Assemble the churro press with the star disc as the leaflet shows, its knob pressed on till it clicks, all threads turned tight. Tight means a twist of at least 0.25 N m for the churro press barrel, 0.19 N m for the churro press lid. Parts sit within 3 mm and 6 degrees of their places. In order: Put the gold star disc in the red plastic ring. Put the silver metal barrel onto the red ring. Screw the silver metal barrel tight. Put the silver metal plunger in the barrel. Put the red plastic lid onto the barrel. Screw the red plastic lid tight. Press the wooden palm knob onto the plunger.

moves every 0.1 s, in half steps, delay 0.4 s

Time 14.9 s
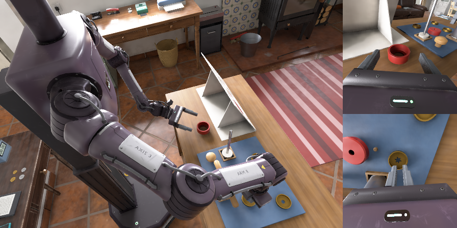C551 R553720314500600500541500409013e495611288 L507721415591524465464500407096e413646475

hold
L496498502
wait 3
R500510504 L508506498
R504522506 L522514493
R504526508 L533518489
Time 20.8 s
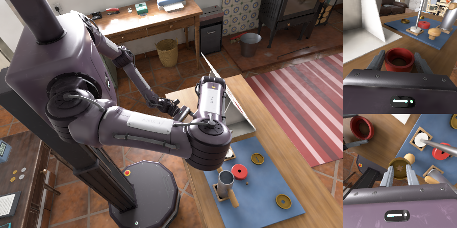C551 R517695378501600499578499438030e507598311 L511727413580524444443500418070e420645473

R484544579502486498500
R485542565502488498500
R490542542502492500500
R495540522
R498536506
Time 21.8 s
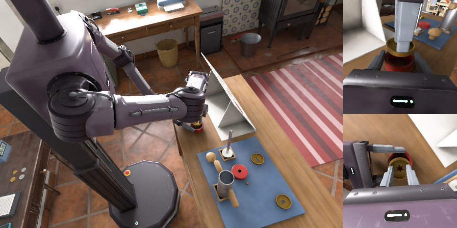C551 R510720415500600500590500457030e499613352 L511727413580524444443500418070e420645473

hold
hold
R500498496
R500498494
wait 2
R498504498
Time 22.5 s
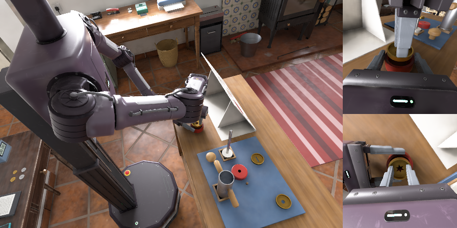C551 R510722415501600500590499457030e498615352 L511727413580524444443500418070e420645473

R498510498
R498514498
R498514498
R498514496
R498514496
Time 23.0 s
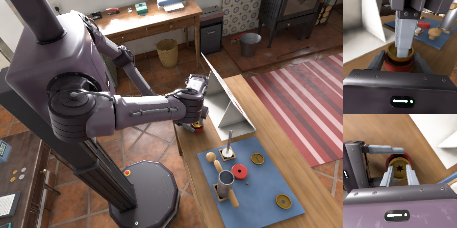C551 R510723415501600500590499457030e498615352 L511727413580524444443500418070e420645473

R498514498
R500516498
R498516498
R498514496
R500508496
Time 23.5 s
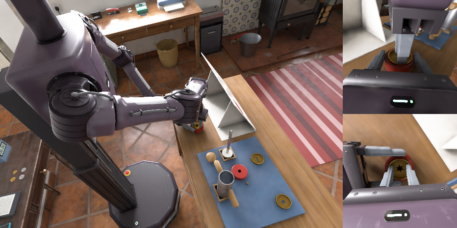C551 R510728415501600500590500457030e496617353 L511727413580524444443500418070e420645473

hold
hold
R500500498500500500490
R500500498500500500490
R498500498500500500490
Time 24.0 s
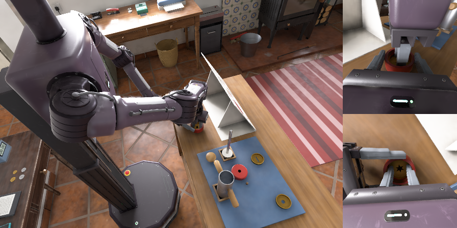C551 R510731415500600500590500457030e494619355 L511727413580524444443500418070e420645473

hold
hold
R498500498500500500496
R498496498
R498482498
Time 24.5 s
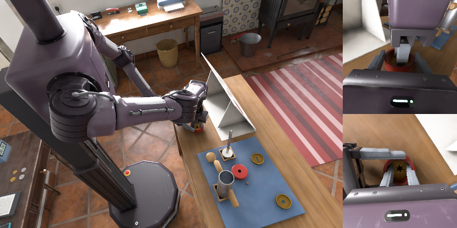C551 R510731415500600500590500457023e494619355 L511727413580524444443500418070e420645473

R498464496
R498446492500498500500
R499434484500496500540
R498430462500492500540
R497434440500486500540
R495438424500482500540
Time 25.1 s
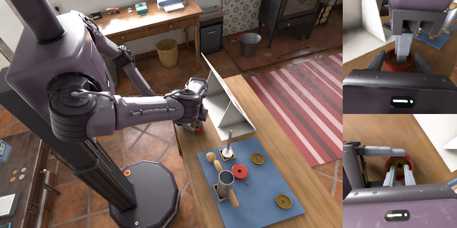C551 R510726414500600500590500457020e496617354 L511727413580524444443500418070e420645473

R494442414500480502540
R494444410500478502540
R496444412500478500536
R500446410498478500500
R502448408498478502500
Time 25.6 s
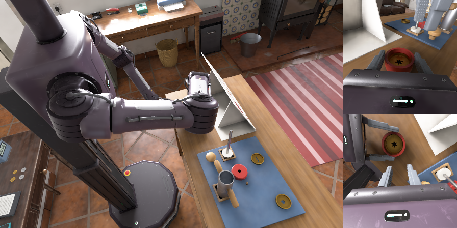C551 R509708400501600500595499468043e505607337 L511727413580524444443500418070e420645473

R506452408500478502500
R512456406500478500500
R520460407498478500500
R526464407498480502500
R532470407500480502500
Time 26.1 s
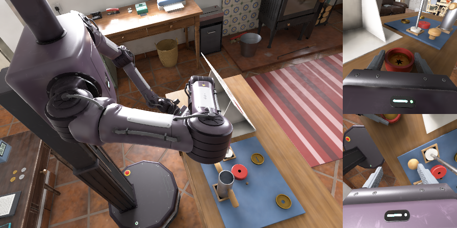C551 R509693376501600501599500489086e508595311 L511727413580524444443500418070e420645473

R538474408500478500500
R542478410498478500500
R544480412498480500500
R542484418500482500500
R535492428500484500500
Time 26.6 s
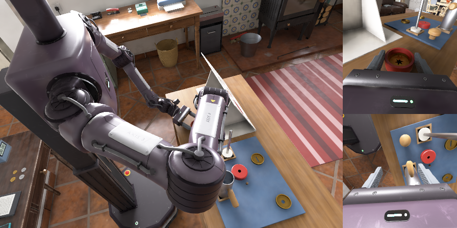C551 R517683350500600501600500510086e499586286 L511727413580524444443500418070e420645473

R526510449498488500500
R515526473498492500500
R507532488
R500528498
R496516502
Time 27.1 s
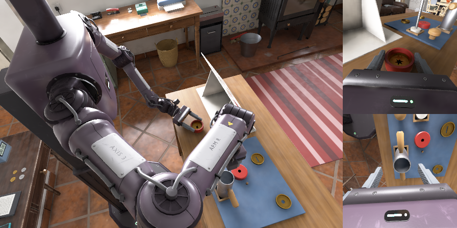C551 R528680327500600500596500527086e488584272 L511727413580524444443500418070e420645473

hold
hold
hold
hold
hold
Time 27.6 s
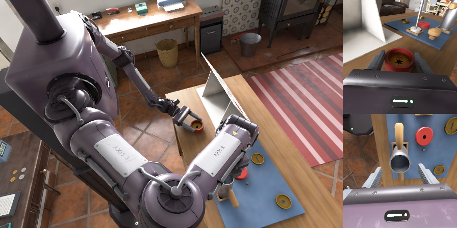C551 R530687325500600500596500529086e488586273 L511727413580524444443500418070e420645473

R498500502
R498500504
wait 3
R498514502
R500528502e511506513
R500534502e513506515
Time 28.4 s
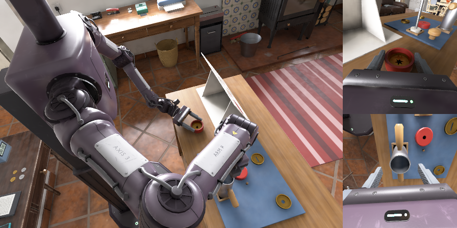C551 R530687325500600500596500529086e488586273 L511727413580524444443500418070e420645473

R498536502500500500460e511506513
R496534502500500500460e509514512
R498526500500500498460e506514508
R498514500e506504506
hold
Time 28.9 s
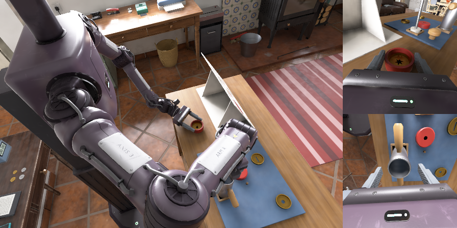C551 R530693326500600500596500529086e490587275 L511727413580524444443500418070e420645473

R498496502500500500460
R498498500500500500460
R498498500500500500490
R498498500500500500490
R498498502500500500490
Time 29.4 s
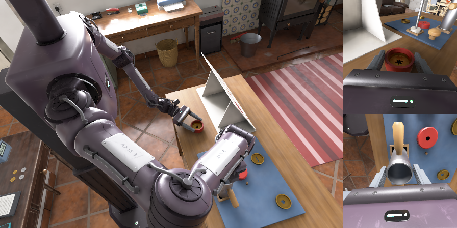C551 R530698326501600500596499529057e491589276 L511727413580524444443500418070e420645473

hold
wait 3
R498482500
R496464504
R489448522500492500500
R476444543500484500500
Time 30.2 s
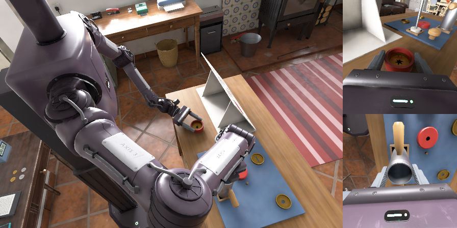C551 R530698326500600500596500529057e491589276 L511727413580524444443500418070e420645473

R463454568500476500500
R452470586500468500500
R450478594500464500500
R452480594500464500500
R454482596500464500500
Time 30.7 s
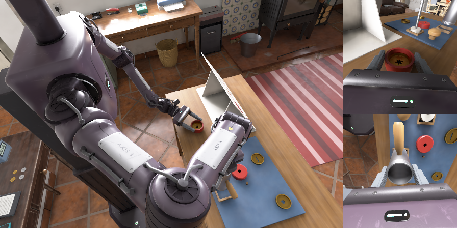C551 R526687332500600500593500537057e491586275 L511727413580524444443500418070e420645473

R459484598500466500500e546494584
R465486601500466500500e540492594
R473488603500466500500e536496598
R481490605500468500500e529498601
R487492608502468500500e519488609
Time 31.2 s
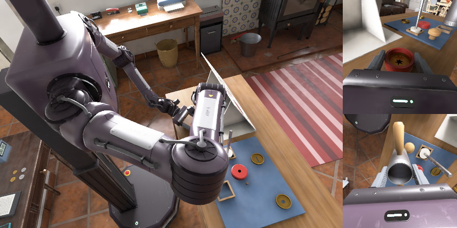C551 R514682358500600500575500566057e501585289 L511727413580524444443500418070e420645473

R495496606502468500500e511476611
R499496604500470500500
R503496602500472498500
R502500594502474498500e485486599
R501508574502478500500e482488583
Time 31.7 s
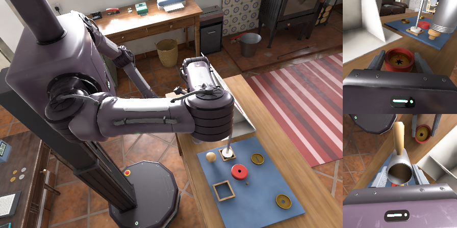C551 R508680387500600500550500586057e509583317 L511727413580524444443500418070e420645473

R502516550502486498500
R501526526500492498500
R502530508500496500500
R500530500
R498526498
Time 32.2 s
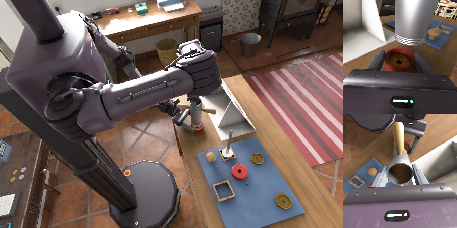C551 R509682412500600500528500596057e507579345 L511727413580524444443500418070e420645473

R498514498
hold
hold
hold
hold
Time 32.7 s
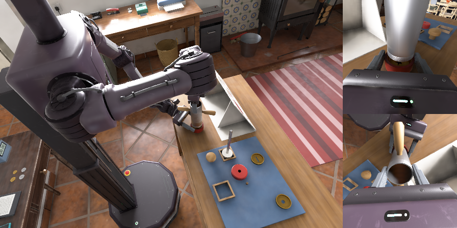C551 R509690415500600500526500597057e506584350 L511727413580524444443500418070e420645473

hold
R500498494
hold
hold
R498496496
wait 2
R498500500
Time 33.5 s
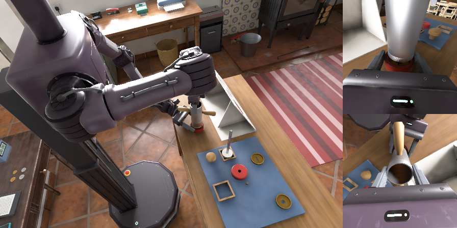C551 R510691415501600500526500597057e506585350 L511727413580524444443500418070e420645473

R498502500
R496504500
R498504500
R498506498
R498506496
R498506496
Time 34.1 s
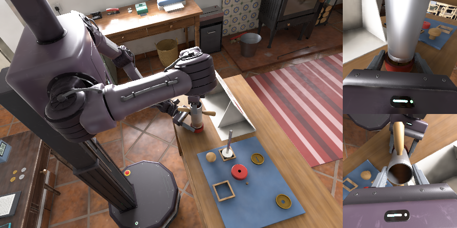C551 R509691415500600500526500597057e506585350 L511727413580524444443500418070e420645473

R498504498
R498502498
hold
hold
R498500498500544500500
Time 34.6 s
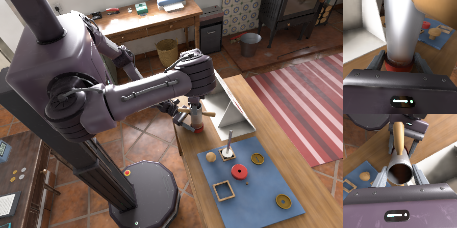C551 R509693415501600500526500597057e505586351 L511727413580524444443500418070e420645473

R498500498500590500500
R500500500500604500500
R500500500500604500500
R500500500500604500500
R500500500500604500500
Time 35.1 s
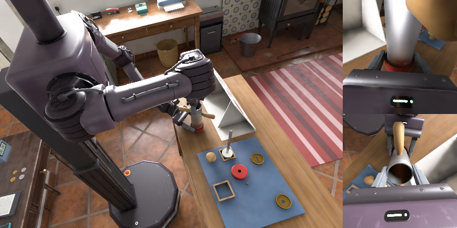C551 R509694415501600500548500588057e505588350 L511727413580524444443500418070e420645473

R502500500502604500500
R502500498502604500500
R502500498502604500500e498514498
R502500500500604498500
R502500498500604498500e500500502
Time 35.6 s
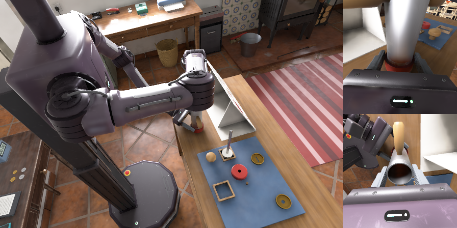C551 R510694415500600499600500506057e505596348 L511727414580524444443500418070e420645473

R502500498502604498500e502496500
R504500498500604498500e500496500
R504500496500604498500
R504500496500604498500e500502498
R502500496500604498500e502490500
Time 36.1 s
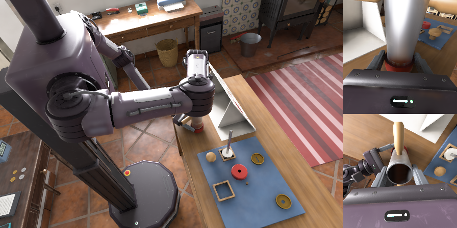C551 R510694415499600500559500419057e505600347 L511727414580524445443500418070e420645473

R502500496500604498500
R502498494500604498500e500502498
R502498494500604498500e500498500
R502498494498604498500e500494502
R500498494498604498500e500498504
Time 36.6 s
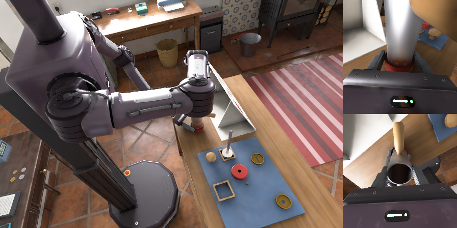C551 R510694415499600500463500407057e505600346 L511727414580524445443500418070e420645473

R498498494498604498500e500496502
R498498494498602498500e498502502
R498498494498602500500e498502504
R498498494498604500500e500494506
R498498496498604498500e498500506
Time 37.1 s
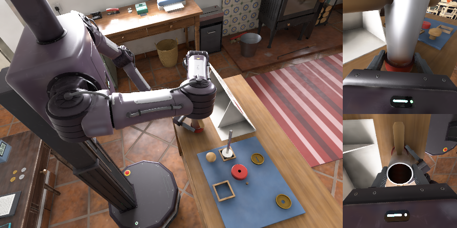C551 R510694415500600501402500482057e505601345 L511727414580524445443500418070e420645473

R498498496498604500500
R498500496500600500518e496516502
R496500496500572500500
R498500498498542500500
R498500498498520500500
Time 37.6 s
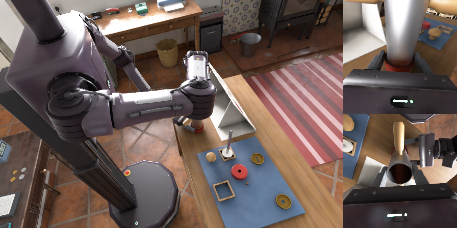C551 R510694415500600501432500573057e505601345 L511727413580524444443500418070e420645473

hold
hold
hold
R498498498
hold
